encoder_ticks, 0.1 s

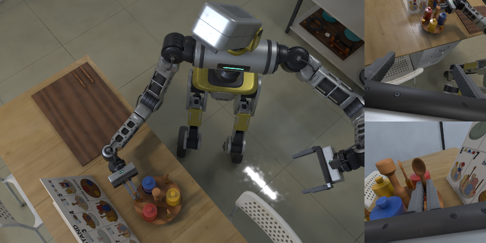R joints 13 16 26 71 -86 69 -89, 540 -321 121, 76 64 -9, 64 -77 -1, 7. L joints 59 60 -31 93 -66 89 -43, 467 248 380, 16 -75 -65, -97 -24 4, 110. Torso joints 432. Base. Camera 864 -127 1511, -43 -3 -90, -10 99 2
2192,2230,2338,2852,1064,2830,1040,7,2718,2731,1699,3111,1298,3057,1562,110,432,0,0,2048

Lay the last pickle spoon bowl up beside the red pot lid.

2193,2230,2338,2848,1065,2830,1037,0,2718,2731,1699,3111,1298,3057,1562,110,432,0,0,2048
